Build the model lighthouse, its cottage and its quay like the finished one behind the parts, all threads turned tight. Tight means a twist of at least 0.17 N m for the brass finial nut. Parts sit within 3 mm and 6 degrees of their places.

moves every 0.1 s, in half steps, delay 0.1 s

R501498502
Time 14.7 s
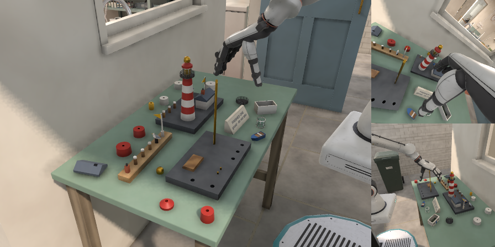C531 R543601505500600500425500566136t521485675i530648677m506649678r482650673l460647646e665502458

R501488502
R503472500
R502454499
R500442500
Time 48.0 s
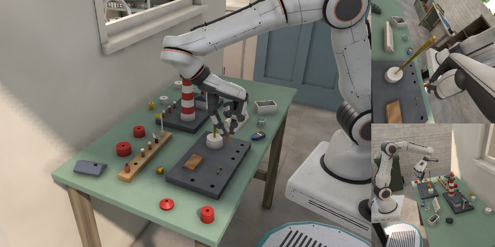C531 R532625456508598482598496521000t521550677i523578679m509564589r486561580l469560572e594534451

R539498514500536500500
R540498515500538500500
R539498517500536500500
R537498518499536498500
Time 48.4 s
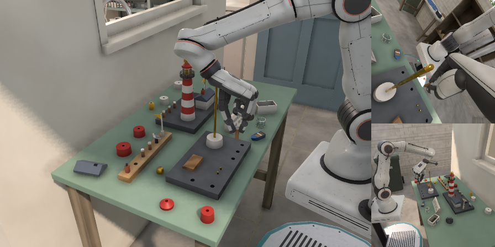C531 R540625458502598480600496493000t521550677i523578679m509564589r486561580l469560572e602531454

R537498518499536498500
R535500522500538500500
R532498525500538500500
R528498529500536500500
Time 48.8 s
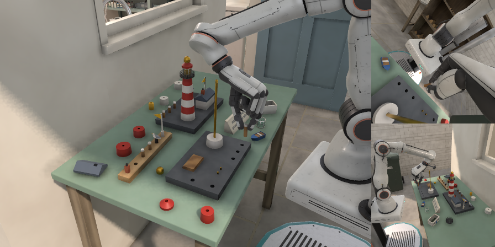C531 R547625463497598480594496465000t521550677i523578679m509564589r486561580l469560572e610529455

R521498532500536500500
R512500535500538500500
R502504536500538500500
R496514538500536500500
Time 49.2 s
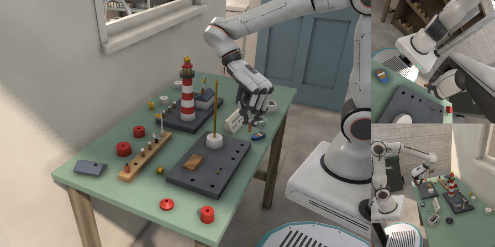C531 R551625469491598481580496440000t521550677i523578679m509564589r486561580l469560572e615528457

R493526538500536500500
R495544534500534500500
R498564525501530502500
R500570516501522502500
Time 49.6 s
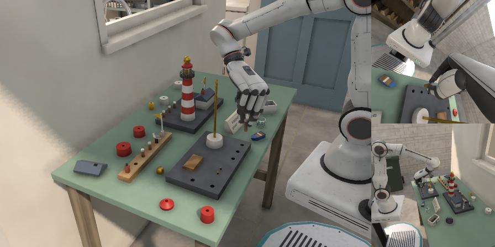C531 R549631477487598484561495421000t521550677i523578679m509564589r486561580l469560572e613529460

R501558507
R501536502
R502516499
hold
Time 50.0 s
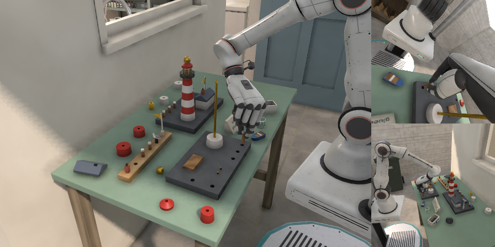C531 R549643480486598485553495415000t521550677i523578679m509564589r486561580l469560572e609530464

R503498500501500502500
hold
hold
hold
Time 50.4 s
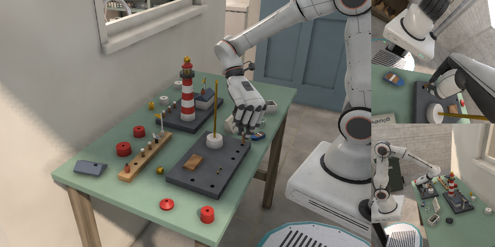C531 R549644480485598486553496415000t521550677i523578679m509564589r486561580l469560572e610530464

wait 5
R500502500500500503500
R501506502501500504500
R503508503501500507500
R503510503
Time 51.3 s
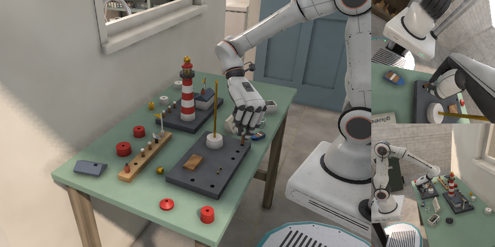C531 R548645480483598486553497415000t521550677i523578679m509564589r486561580l469560572e610530463

R503510500
R502510499501500502500
R502510499
R501510502
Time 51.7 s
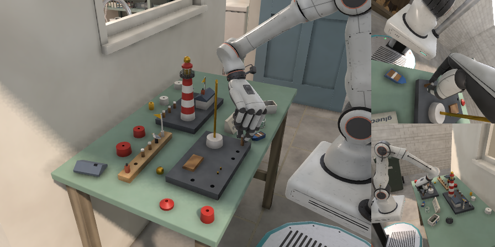C531 R549647480481597487553499415000t521550677i523578679m509564589r486561580l469560572e610530464

R501510502
R503510500
R503510500
R503508500
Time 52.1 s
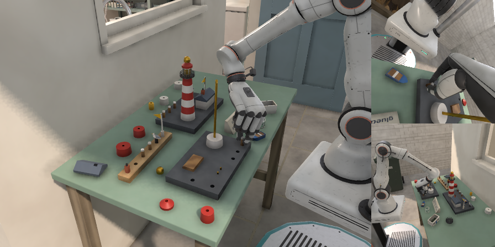C531 R549650480481597487553499415000t521550677i523578679m509564589r486561580l469560572e609530464

hold
hold
R500500500t501506498i501494498
Rt500501500i500499500
